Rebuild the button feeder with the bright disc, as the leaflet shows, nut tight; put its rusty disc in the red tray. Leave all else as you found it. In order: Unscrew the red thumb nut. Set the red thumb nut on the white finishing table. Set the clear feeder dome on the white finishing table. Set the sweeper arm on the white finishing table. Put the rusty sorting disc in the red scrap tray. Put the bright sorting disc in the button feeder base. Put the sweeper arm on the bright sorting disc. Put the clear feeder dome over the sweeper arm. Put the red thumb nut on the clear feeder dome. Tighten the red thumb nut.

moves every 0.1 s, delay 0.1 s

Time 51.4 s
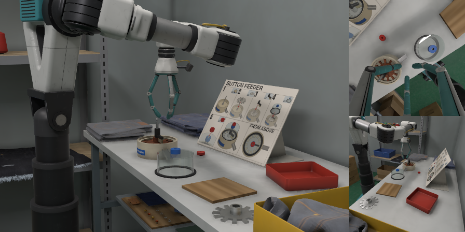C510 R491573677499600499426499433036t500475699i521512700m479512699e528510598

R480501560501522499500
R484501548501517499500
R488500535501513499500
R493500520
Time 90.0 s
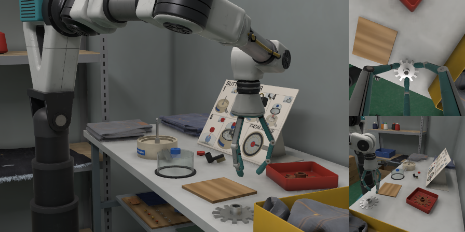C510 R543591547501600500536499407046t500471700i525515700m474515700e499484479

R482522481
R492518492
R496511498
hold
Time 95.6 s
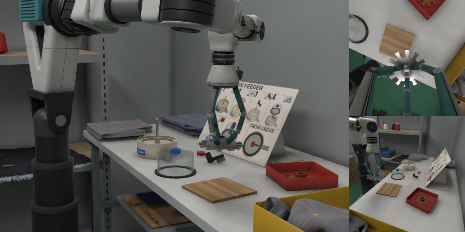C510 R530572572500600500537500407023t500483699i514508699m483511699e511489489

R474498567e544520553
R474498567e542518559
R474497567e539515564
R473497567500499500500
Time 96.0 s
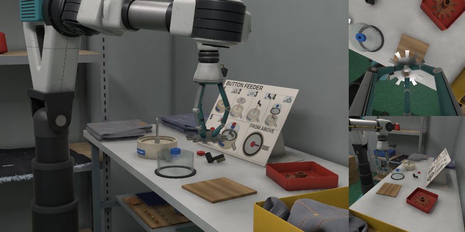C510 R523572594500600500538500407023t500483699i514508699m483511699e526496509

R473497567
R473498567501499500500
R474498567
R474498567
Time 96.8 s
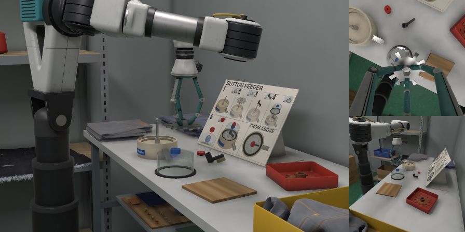C510 R506572641500600500539500408023t500483699i514509699m483511699e538505559

R474498566
R474498566501499499500
R474498566
R474497567
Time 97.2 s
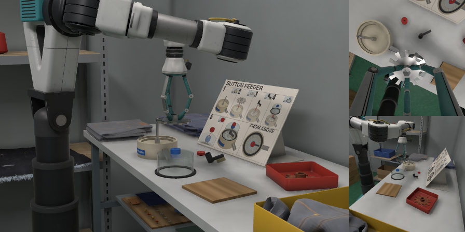C510 R499572660500600499540500408023t500483699i514509699m483511699e535506583

R474497567
R474497566
R475498564501499500500
R476499559
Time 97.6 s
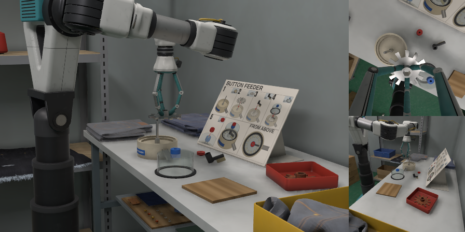C510 R490572685500600500540500408023t500483699i514508699m483511699e526506604

R481502545
R487505530
R493505515
R497503506t500523492m531479485
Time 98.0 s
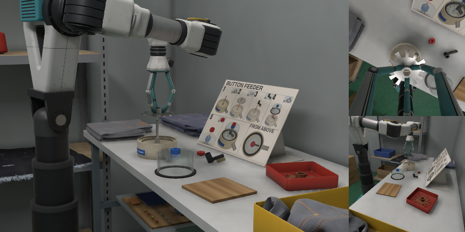C510 R485574697500600500541500409023t500483699i514508699m483511699e519505615

hold
hold
hold
hold
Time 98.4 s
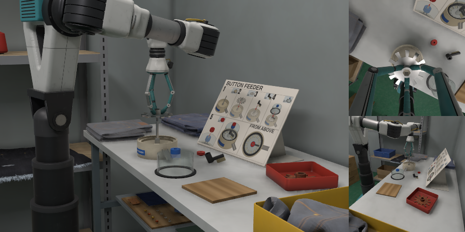C510 R485574698500600500541500409023t500483699i514508699m483510699e519506615

hold
hold
R498499499
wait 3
R499503500
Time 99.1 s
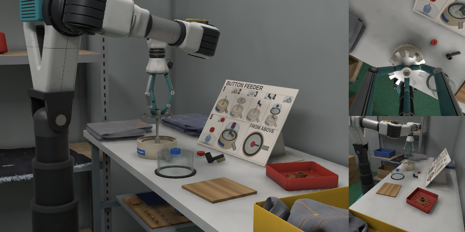C510 R485574697500600500541500409023t500483699i514508699m483510699e519506615

R500511500
R500524500
R500535500
R499542500500499500500
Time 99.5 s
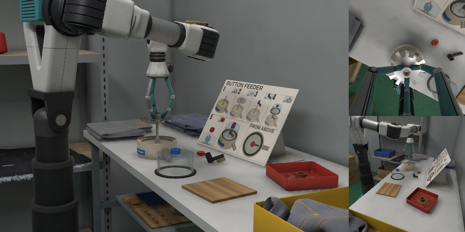C510 R486581697500600500541500409023t500483699i514508699m483510699e519509614

R498544500
R498538500
R498529500
R499520500
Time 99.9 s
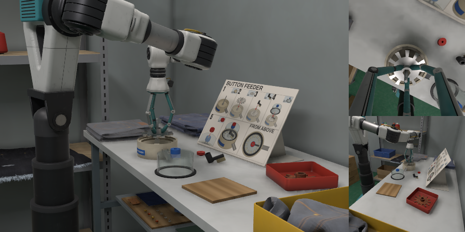C510 R486596697500600500542500409023t500483699i514508699m483510699e517516614

R498515500
R498513500
R499511500
R499507500
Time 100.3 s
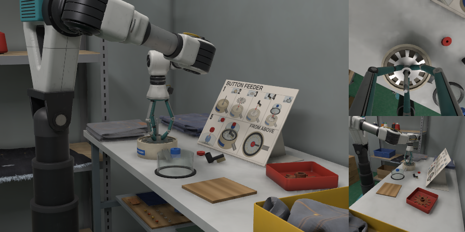C510 R485600697500600500542500409023t500483699i514508699m483510699e516518614

R499504500
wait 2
R499501500t499518495i478485490m524485490
Rt500506498i492495497m508495497
Rt500499500i501500500m499500500
Rt500499500i501501500m499501500
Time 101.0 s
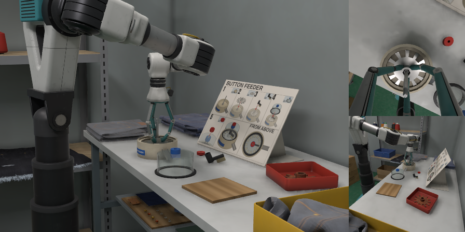C510 R486601697500600500542500409026t500481699i515509699m481511699e516519614

Rt500499500i501501500m499501500
Rt500498500i502501500m498501500
Rt500497500i502501500m498501500
Ri502501500m498501500
R498500500t500497500i503502501m497502501
R498494500t500492500i510505501m493504501
R498486500t500491500i511506501m492504501
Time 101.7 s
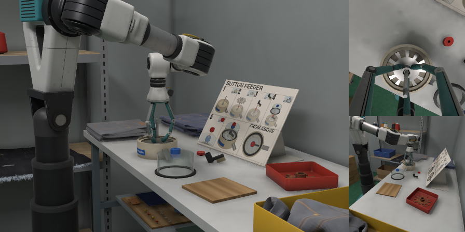C510 R485601698500600500542500409041t500473699i522513700m476514700e516519614

R499469500t500495500i508504500
R499454500t500500501i501500500m501499500
R499440500t500502500i498499500
R500435498
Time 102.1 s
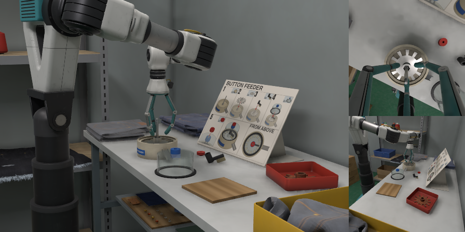C510 R486586698500600501542501409045t500472700i525514700m475514700e518513614

R511441491499503497500
R524453482499506495500
R538471472500510493500
R547485465500512491500
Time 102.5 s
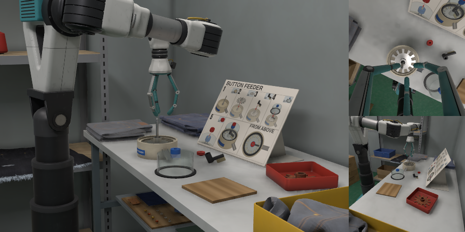C510 R492572693504600501537499407044t500472699i525514700m475514700e523503610

R552495461500513490500
R554501460500514489500
R554509461500516488500
R551518463500517487500
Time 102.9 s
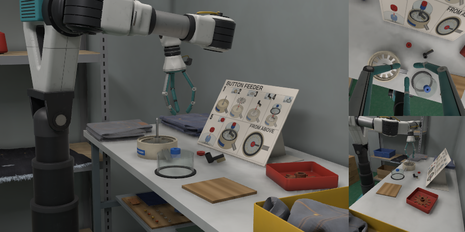C510 R513573678518598499518496402044t500472699i525514700m475514700e531500597

R544532469501518487500
R535545475501518486500
R523555484501517487500
R514557491500515488500
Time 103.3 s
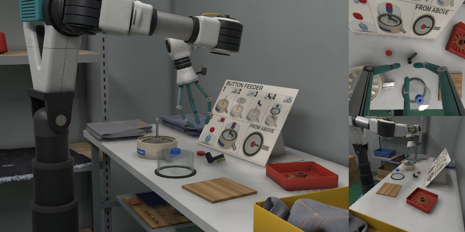C510 R525585670530595496500496400044t500472699i525514700m475514700e533505590

R506549496500511491500
R502537499500508493500
R500522500
R499511500
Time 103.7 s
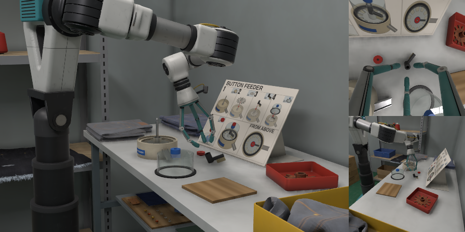C510 R528599669538592492489496401044t500472699i525514700m475514700e530511593

R499504500
hold
hold
hold
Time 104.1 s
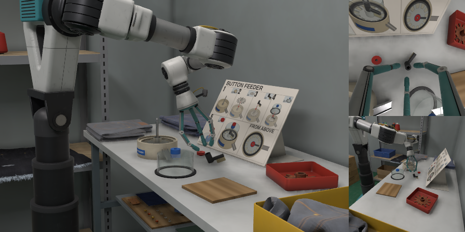C510 R528600669538592492488496401044t500472699i525514700m475514700e530512593

R499500498503499499500t500502500i497498500m503499500
R499501495505498498500i497498499m504498499
R499504492510496497500t500508498i490494497m510494497
R500508490512495496500t500500501i499499500m501499500
R504516492510496497500t500505499i493496499m507496499
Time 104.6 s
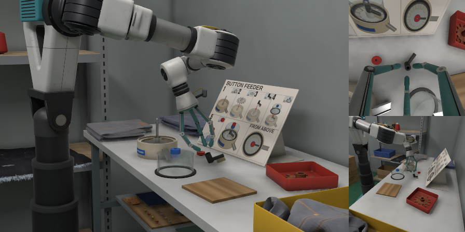C510 R528602668541591502492505400029t500478698i517510698m483510698e532513587

R508523496t500498501i504502502m496502502
R509523500
R507518501t500500501i500500501m500500501
R503510501t500504500i496498500m504498500
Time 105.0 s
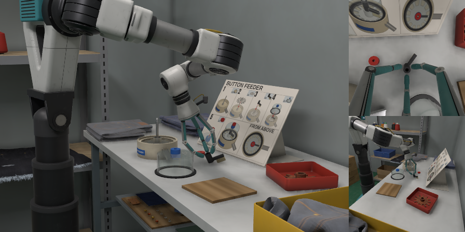C510 R531609667542591507494510401034t500476699i520511700m480511700e532516583

R501505501
Rt500505500i496498500m504498500
Rt500504500i496498500m504498500
R499499500t500504500i496498500m504498500
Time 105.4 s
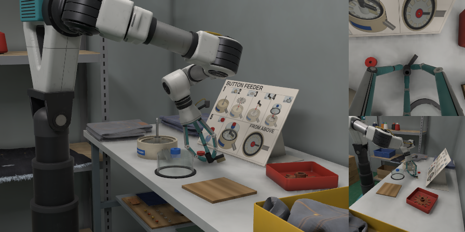C510 R532610667542591507494510401022t500482699i515509699m485509699e532517583

Rt500504500i496498500m504497500
Rt500504500i500500499m500500499
Rt500503499i495497498m506497498
Rt500509496i487492494m514492494
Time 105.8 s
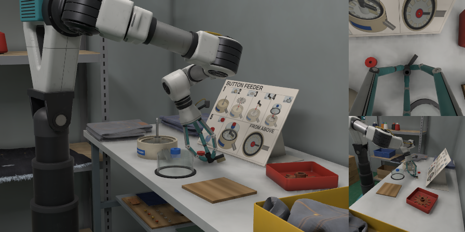C510 R532610667542591507494510401019t500485700i514508699m486508700e532517583

Rt500514494i479487491m521488491
Rt500515494i478488491m521488491
Rt500514495
R499495500m520490492
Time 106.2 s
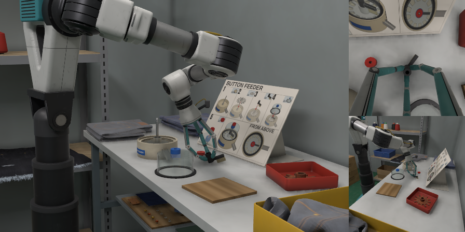C510 R532610667542591507494510401015t500487698i513508699m488506699e532517583

R499489500i479487491m521490492
R499476500501503501500
R499460501502508503500
R499445501503514506500
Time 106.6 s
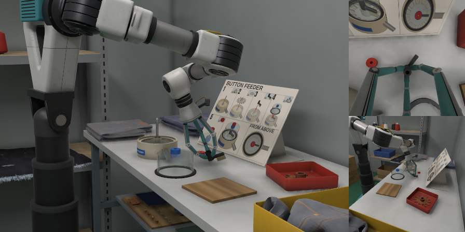C510 R532604667541591507491511401015t500487698i513508699m488506699e533514582

R499435501503519508500
R497432503503521509500
R494435506503522509500t500513496i479488492m521491492
R486442510503522509500
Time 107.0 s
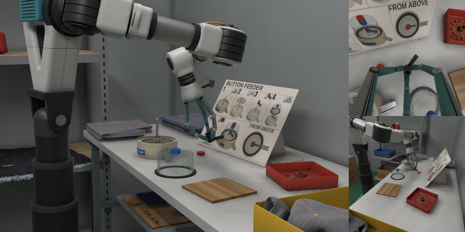C510 R531584668533594502468513406015t500487698i513508699m488507699e535506582

R478451515504522509500
R468463521504522510500
R460473527504523510500
R452483532503523509500
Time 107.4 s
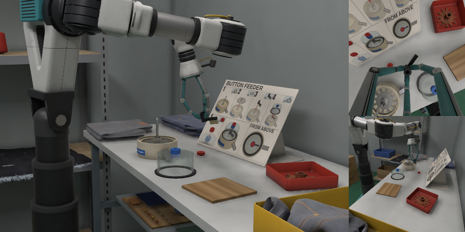C510 R524571672524597500447513416015t500487698i513507699m489507699e533504590

R446491535503522509500i478488491
R442496537504522509500
R440498538504522509500
R441500537504522509500
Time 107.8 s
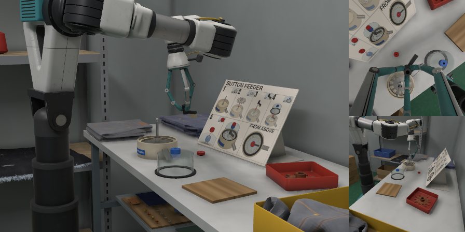C510 R503568686512599499424509435015t500487698i513508699m489507699e526507604

R443502535504521509500
R453506529504517507500
R468512520503511505500
R482514510
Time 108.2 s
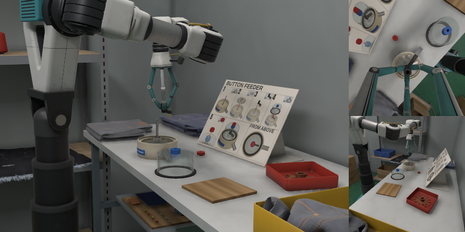C510 R488570695504600501413504451015t500487698i513508699m489507699e519511614

R492511504i477489491m521492492
hold
hold
R499500500
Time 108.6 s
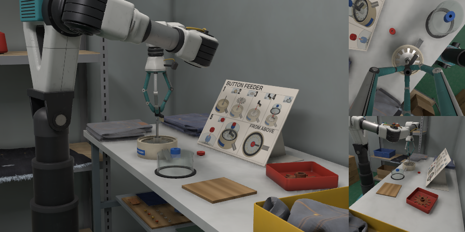C510 R485573697503600502411503454015t500487698i513508699m489508699e518512614

hold
R499499500500501500500
hold
R498499500
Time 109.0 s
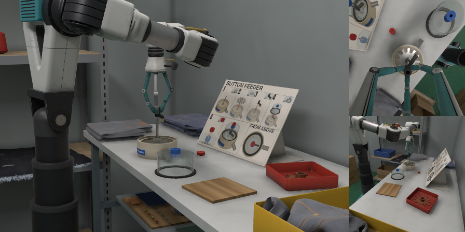C510 R485573697502600502411503454015t500487698i513508699m489508699e518513614

hold
hold
R498500502498500501500
R498501504496500502500
R498503504
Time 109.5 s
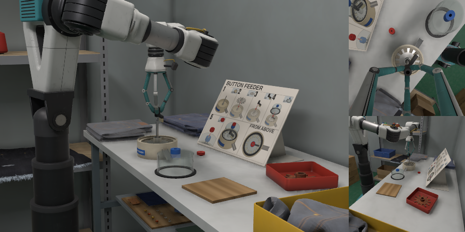C510 R485574697501600500411501455015t500487698i513508699m489508699e517513615

R499504503t501511496i477489490
R499506500
R499506500
R499507500
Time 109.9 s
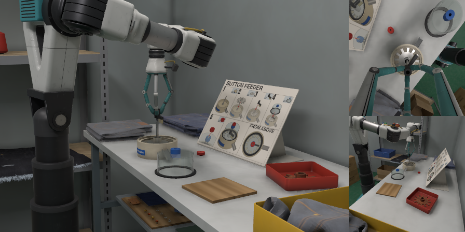C510 R485576698500600499411500455015t500487698i513508699m489508699e516513616

R499507500
R499507500
R499507500
R498506500
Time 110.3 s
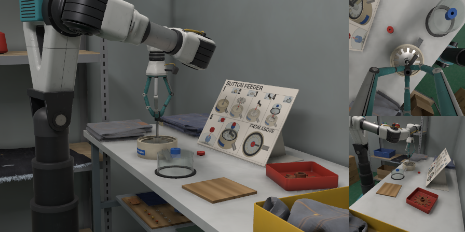C510 R485578698500600499411500455015t500487698i513508699m489508699e516514616

hold
hold
hold
R499499500
hold
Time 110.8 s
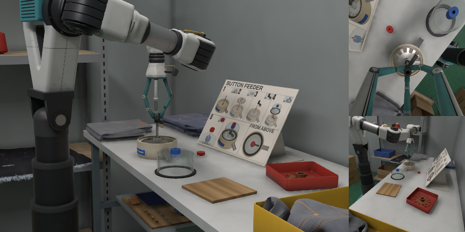C510 R485579698500600499411500455015t500487698i513508699m489508699e516515616

hold
R499503500
R499508500t501510497i476489490
R499518500500501500500
R499525500
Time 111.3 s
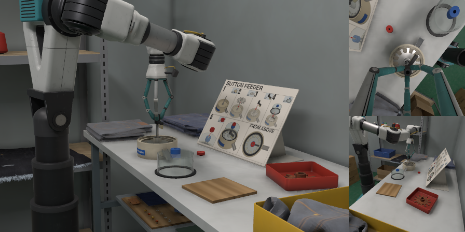C510 R485581698500600499411500455015t500487698i513508699m489507699e516516615

R499529500500502500500
R499528500
R498523501
R498517500
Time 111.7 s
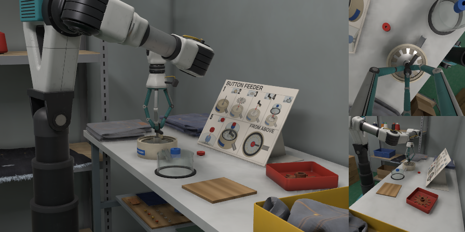C510 R485592698500600499410499456015t500487698i513508699m489507699e514520614

R498510500
R499506500
hold
hold
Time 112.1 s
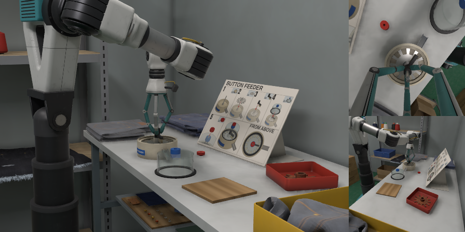C510 R485594698500600499410500456015t500487698i513508699m489507699e514522614

hold
Rt501506498i486494495m512496496
Rt500501500i499499500m501500500
Rt500499500i501500500m499500500
Rt500498500i501501500m499501500
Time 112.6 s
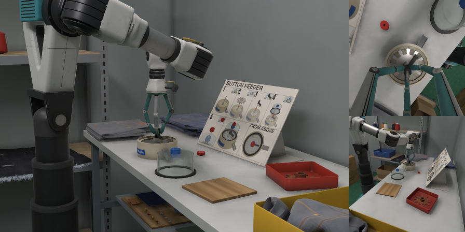C510 R485594698500600499410500456017t500486699i514508699m488508699e514522614

Rt500498500i502501500m499501500
Rt500498500i502502500m498501500
Ri502502500m498501500
Ri502502501
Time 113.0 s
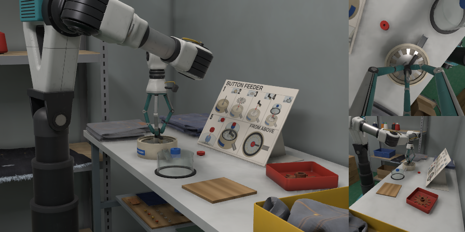C510 R485594698500600499410500456022t500483699i515510699m485509699e514522614

R498497500t500496500i505503501m496503500
R498491500t500490501i512506501m491505500
R499480500t500489501i514507500m490505500e501495502
R499464500i507503500
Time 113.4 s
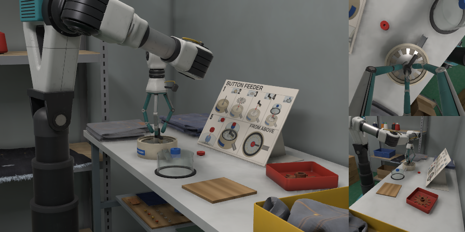C510 R485590698500600499410500456046t500473699i528516700m476514699e514521614

R499452499t500496500i501500500
R500445496500499500500i498499500
R503450486500496500500i498499500
R507466471500489500500
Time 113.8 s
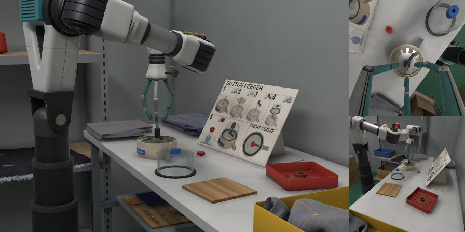C510 R486574695500600499411500454048t500470699i526515700m474515699e517514614

R512481456500482500500e529485465
R515493445499478500500e533487454
R517496440499477500500
R516499439499476501500
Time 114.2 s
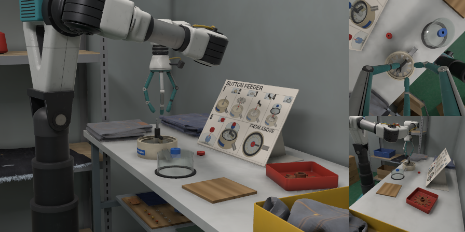C510 R491571678501600500425500434047t500470699i526515700m474515699e527510601

R516499439499476501500
R516499439499476501500
R516500440499476500500
R516502442500476500500
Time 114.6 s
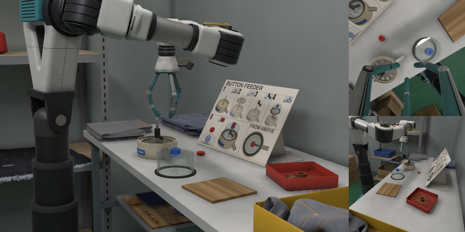C510 R496571660500600500443500418047t500470699i526515700m474515699e535509581

R514507447500476500500
R512514453499477500500
R509523462499477500500
R507532472499477500500
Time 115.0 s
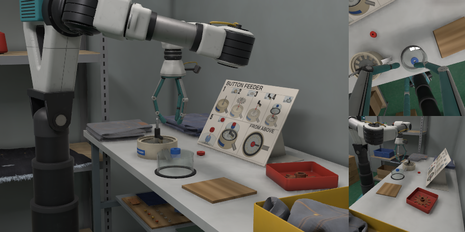C510 R501577643501600500470500405047t500470699i526515700m474515699e537510564

R504535481500479500500
R502532489500483500500
R500524495500488500500
R499514499
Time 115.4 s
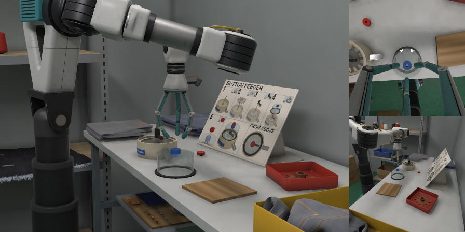C510 R502586639500600500487500401047t500470699i526515700m474515699e536513557

R499507500
R499502500500499500500
hold
hold
